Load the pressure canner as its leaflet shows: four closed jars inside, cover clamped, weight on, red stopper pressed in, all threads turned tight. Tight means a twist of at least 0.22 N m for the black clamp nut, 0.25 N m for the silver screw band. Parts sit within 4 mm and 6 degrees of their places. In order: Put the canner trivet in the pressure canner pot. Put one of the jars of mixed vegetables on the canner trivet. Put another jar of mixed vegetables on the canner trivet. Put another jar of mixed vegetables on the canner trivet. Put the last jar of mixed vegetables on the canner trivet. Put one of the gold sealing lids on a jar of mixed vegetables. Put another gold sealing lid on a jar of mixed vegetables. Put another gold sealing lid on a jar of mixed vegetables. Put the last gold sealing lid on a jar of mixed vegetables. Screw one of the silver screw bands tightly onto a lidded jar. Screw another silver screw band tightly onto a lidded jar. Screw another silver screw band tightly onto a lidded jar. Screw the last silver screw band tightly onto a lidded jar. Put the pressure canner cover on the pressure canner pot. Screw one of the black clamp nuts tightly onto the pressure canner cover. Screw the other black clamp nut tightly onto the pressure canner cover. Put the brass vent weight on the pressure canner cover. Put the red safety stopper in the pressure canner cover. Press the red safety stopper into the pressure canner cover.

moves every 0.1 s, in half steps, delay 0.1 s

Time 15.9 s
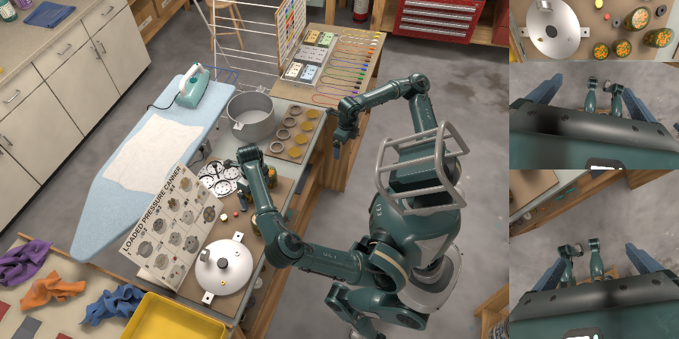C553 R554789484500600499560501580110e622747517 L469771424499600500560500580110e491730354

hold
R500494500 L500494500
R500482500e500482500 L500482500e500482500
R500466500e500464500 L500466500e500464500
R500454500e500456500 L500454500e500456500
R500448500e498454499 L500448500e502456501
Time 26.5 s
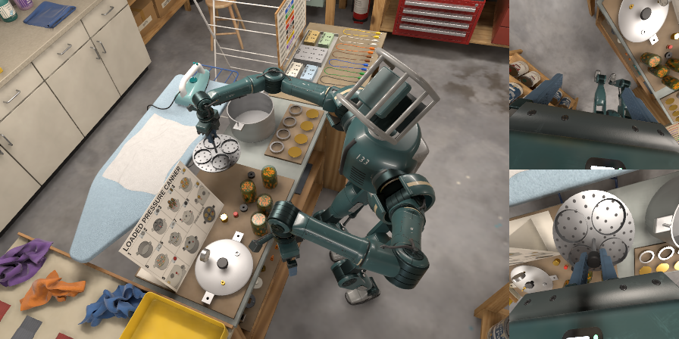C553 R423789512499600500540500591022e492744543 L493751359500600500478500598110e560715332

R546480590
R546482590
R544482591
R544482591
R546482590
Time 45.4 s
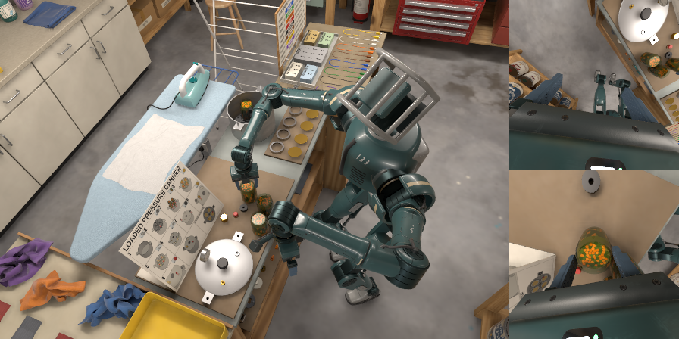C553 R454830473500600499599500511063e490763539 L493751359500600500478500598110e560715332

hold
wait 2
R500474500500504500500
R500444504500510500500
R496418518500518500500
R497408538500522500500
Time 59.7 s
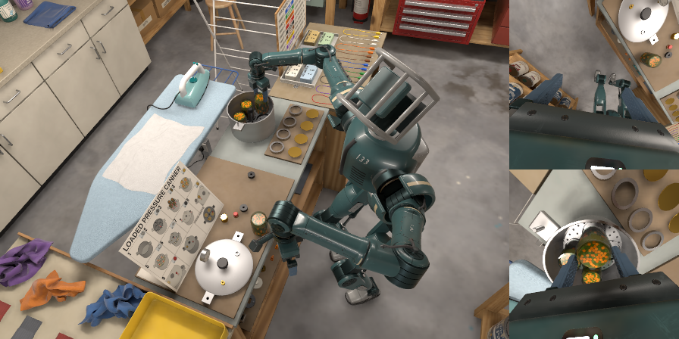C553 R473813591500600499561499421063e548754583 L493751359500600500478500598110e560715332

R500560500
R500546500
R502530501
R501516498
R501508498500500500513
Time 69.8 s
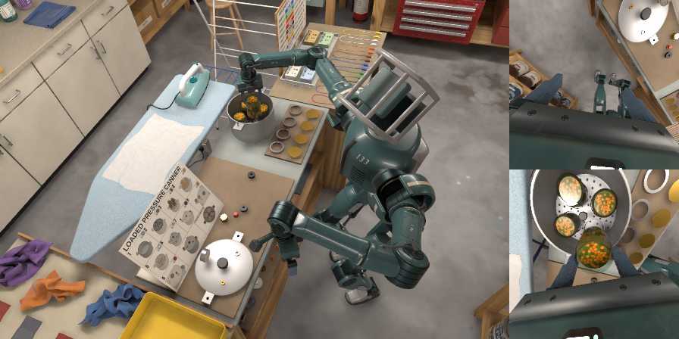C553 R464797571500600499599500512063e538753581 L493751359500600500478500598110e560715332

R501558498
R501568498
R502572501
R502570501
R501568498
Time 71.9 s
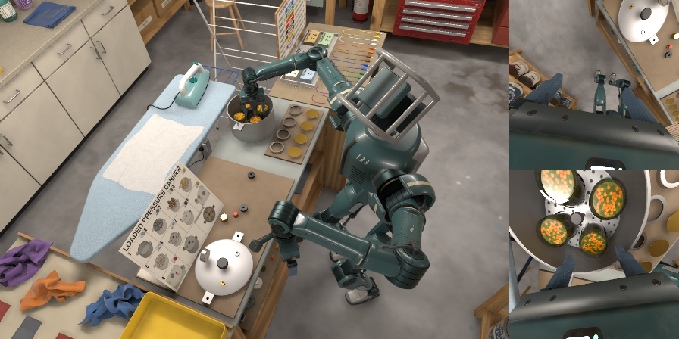C553 R465813570500600499599500511076e540754582 L493751359500600500478500598110e560715332

R596510468
R599530465e584498510
R600538464
R598538464
R599538465498500499500
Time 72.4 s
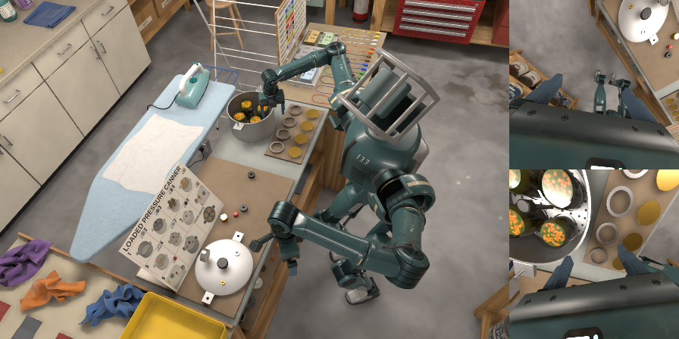C553 R489815562500600500599500511082e561752584 L493751359500600500478500598110e560715332

R599538465
R594542467e575488485
R586550468498500499500e563490485
R559568478e528496494
R530582490 L500500500
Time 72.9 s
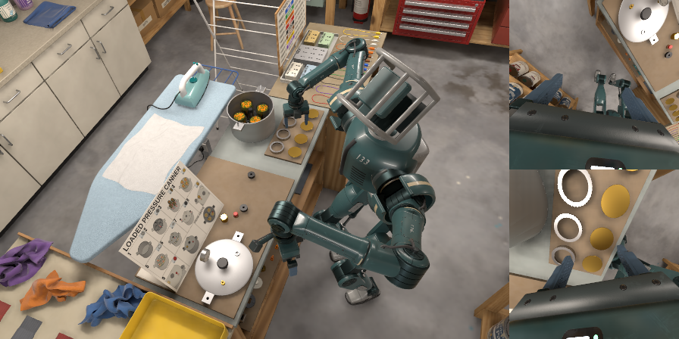C553 R515827554500600500599500511082e581749581 L493751359500600500478500598110e560715332

R509570496
R503548499
R500522500
R500506500
hold
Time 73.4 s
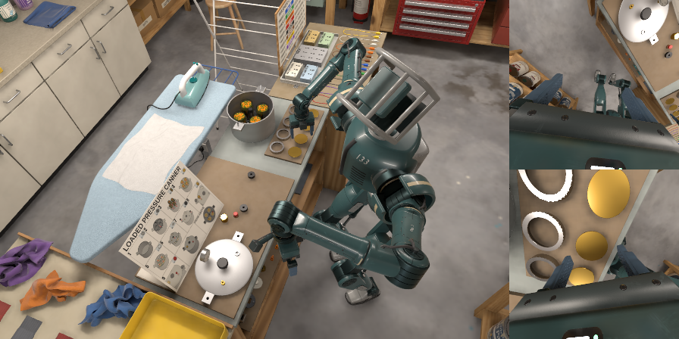C553 R519842552500600500599500511082e577749582 L493751359500600500478500598110e560715332

hold
hold
R496516502
R494532506
R496534507
R498528503
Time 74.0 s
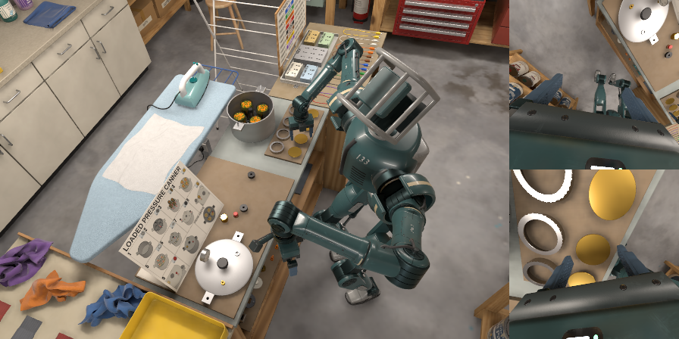C553 R518847553500600500599500512082e574750583 L493751359500600500478500598110e560715332

R499516502e498506503
hold
hold
R500500500500500500478
R500500500
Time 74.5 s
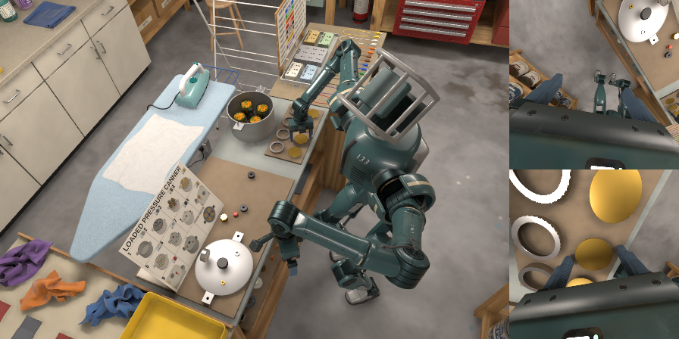C553 R518850554500600500599500511082e572751583 L493751359500600500478500598110e560715332

hold
hold
hold
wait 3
R500476500
R500450500
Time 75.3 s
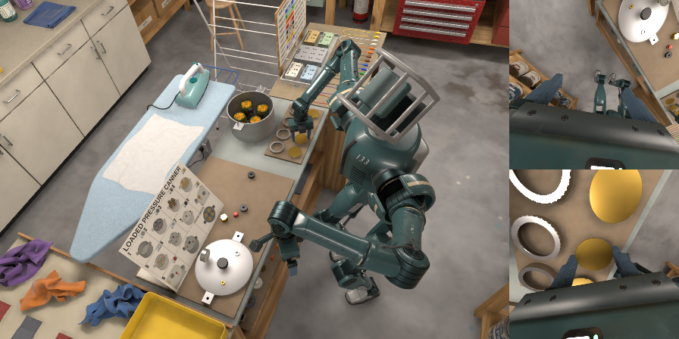C553 R518850554500600499599500511064e572751583 L493751359500600500478500598110e560715332

R497424501
R494410506e546494486
R482408514e539498491
R465414525e511500497
R447430540e482506506
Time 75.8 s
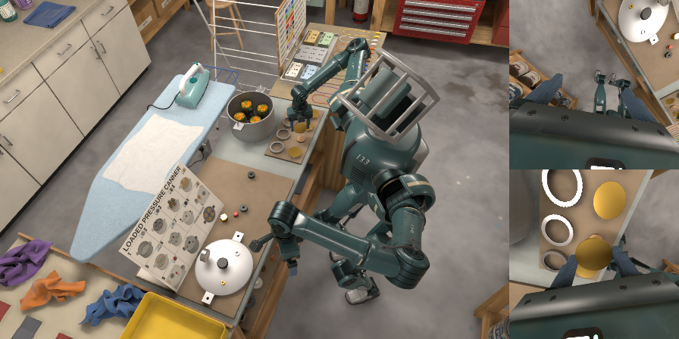C553 R516829555500600499599500511064e582748581 L493751359500600500478500598110e560715332

R431450551e459512512
R422466557e442512513
R419476558e438508513
R419482558e433510510
R418480560
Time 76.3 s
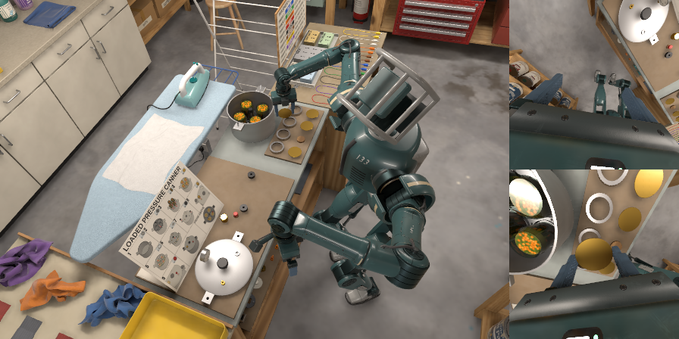C553 R498816568500600498599500511064e571751584 L493751359500600500478500598110e560715332

R420482561
R420482561
R420482561
R419480562
R418480560
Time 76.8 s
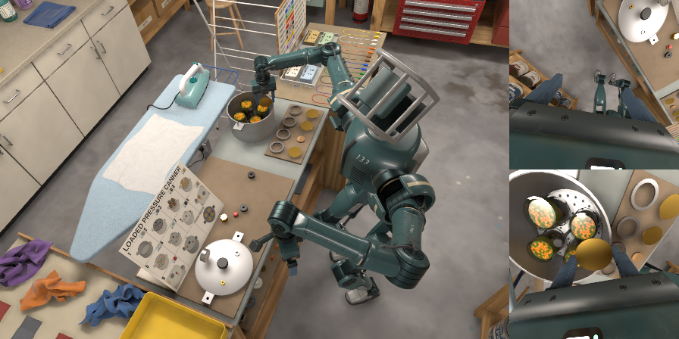C553 R476811584500600498599500512064e551753584 L493751359500600500478500598110e560715332

R418482560504500500500
R425492557
R436504550
R459518531
R482526514
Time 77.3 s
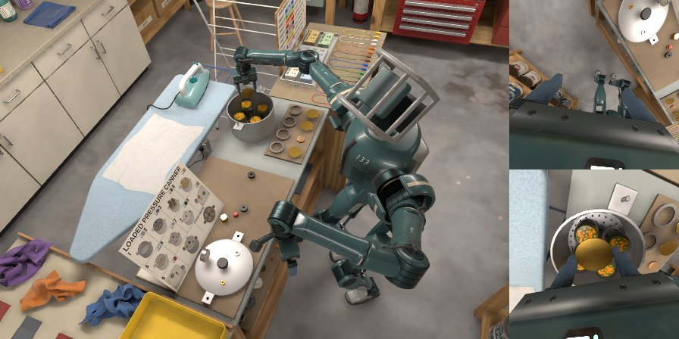C553 R455808599500600498599500512064e527755577 L493751359500600500478500598110e560715332

R496520507
hold
hold
hold
hold
R498518499
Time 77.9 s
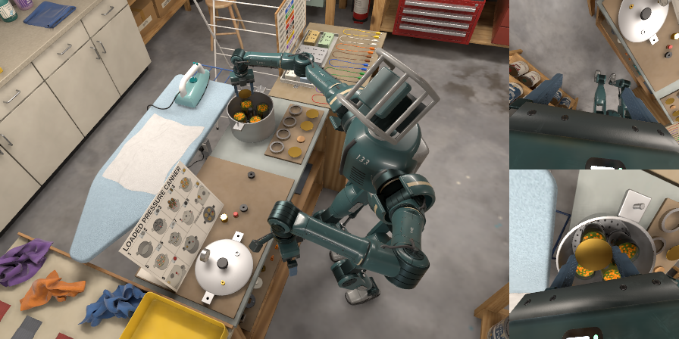C553 R453812600500600499599500512064e524756576 L493751359500600500478500598110e560715332

R498536496
R498546496
R498546499
R500542500e492506497
R500536500e492502497
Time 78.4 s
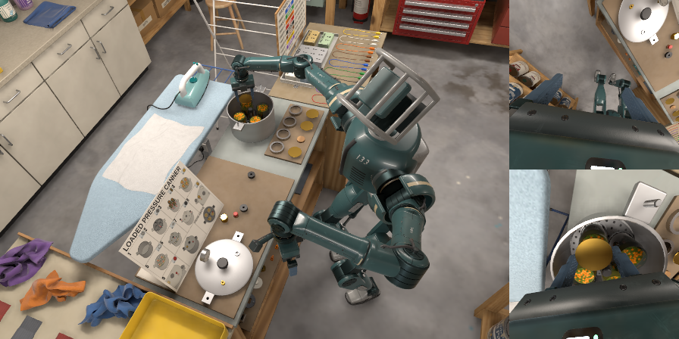C553 R453821600500600499599500512064e523758575 L493751359500600500478500598110e560715332

R500522500
R500510500499500502510
hold
hold
hold
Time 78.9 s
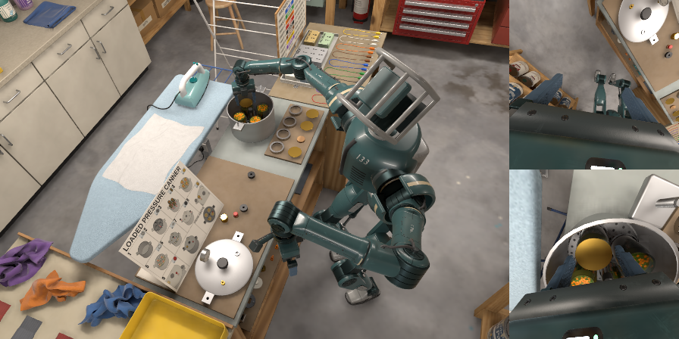C553 R453826600499600499599501511074e523759575 L493751359500600500478500598110e560715332

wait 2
R500476500
R507452497500498500508
R533444488501494498500
R562448480501494498500
R582468474500494500500
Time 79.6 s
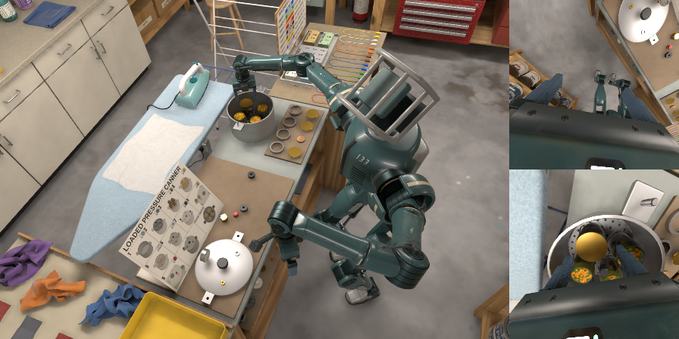C553 R455818599500600499599500514082e528756577 L493751359500600500478500598110e560715332

R593490468498494499500
R598504464498494499500
R598504464498494499500
R599504465498494499500e596490505
R598504464498494499500
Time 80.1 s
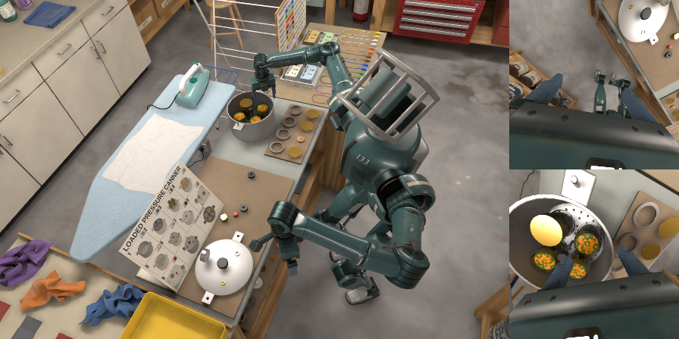C553 R480814591500600500598500519082e555751584 L493751359500600500478500598110e560715332

R598504464498496499500
R599504465498496499500
R597504466498494499500e594490478
R597506466498494499500e591492472
R591520467498494499500e581490468
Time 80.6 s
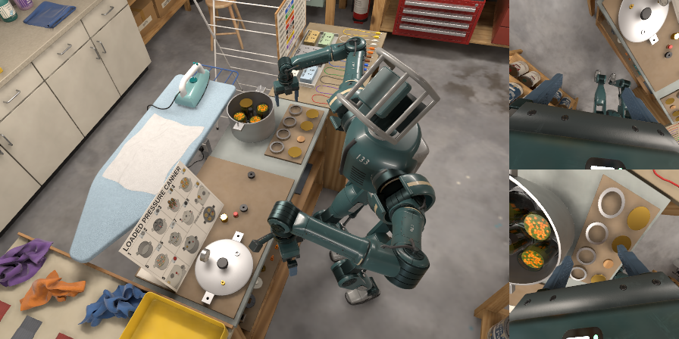C553 R506815582499600500597501524082e581748581 L493751359500600500478500598110e560715332

R585536470498494499500e575492467
R565560475e545500476
R543582484e520504491
R521588492e490512505
R507582497e480514513
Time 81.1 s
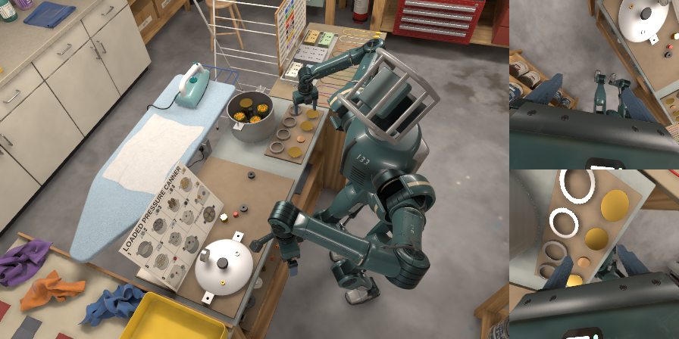C553 R526828575500600500596500528082e597747575 L493751359500600500478500598110e561715332

R503564499500498500500e481516512
R500540500
R500520500
hold
hold
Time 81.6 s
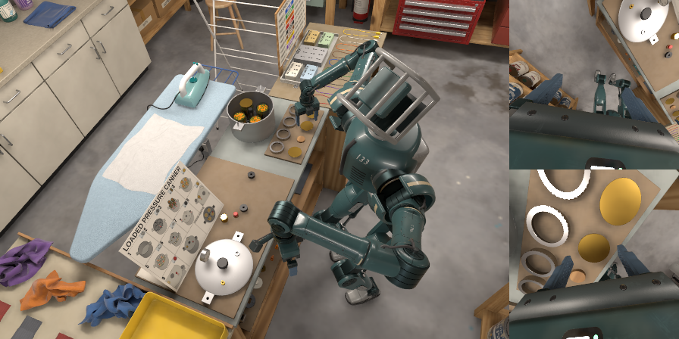C553 R527843575500600500596500529082e593750577 L493751359500600500478500598110e560715332

hold
hold
R500516500
R500532500
R500534500
R500526500
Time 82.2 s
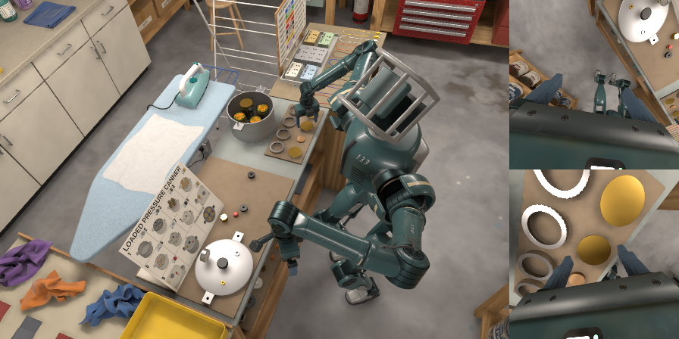C553 R527846575500600500596500529082e591751578 L493751359500600500478500598110e560715332

hold
R500504500
hold
R500500500500500500478
hold
